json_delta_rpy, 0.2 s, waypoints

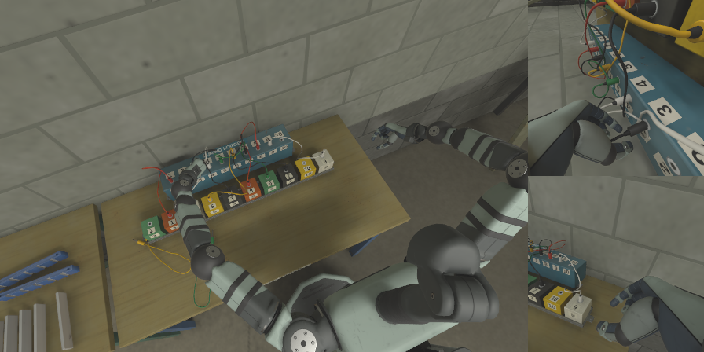R 506 -304 1070, 7 57 -82, 99 -13 -1, 16, tips 12 19 104, 13 59 105, 5 36 62, -8 34 56. L 763 338 959, 72 25 -64, -33 94 -1, 8, tips 13 -25 104, 13 -56 105, 5 -36 62, -8 -34 55. Base. Camera 124 234 1915, 45 -13 -89, -39 -92 -6

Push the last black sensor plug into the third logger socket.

{"right": {"position": {"x": 0.1, "y": -0.4, "z": -0.4}, "grip": 0.20, "thumb": {"thumb_x": 0.7, "thumb_y": -0.2, "thumb_z": 0.1}, "index": {"index_x": 0.4, "index_y": -0.2, "index_z": 0.1}, "middle": {"middle_x": -0.1, "middle_y": 0.0, "middle_z": -0.6}, "ring": {"ring_x": 0.0, "ring_y": 0.0, "ring_z": 0.1}}, "left": {"position": {"x": -0.3, "y": -0.3, "z": -0.2}, "rotation": {"roll": 0.0, "pitch": 0.3, "yaw": 0.0}, "grip": 0.03, "thumb": {"thumb_x": 0.0, "thumb_y": -4.6, "thumb_z": -0.1}, "index": {"index_x": 0.0, "index_y": 3.7, "index_z": 0.1}, "middle": {"middle_x": 0.0, "middle_y": -0.2, "middle_z": 0.6}, "ring": {"ring_x": 0.0, "ring_y": 0.3, "ring_z": -0.3}}, "base": {"forward": 0.0, "left": 0.3, "turn_left": 0.0}}
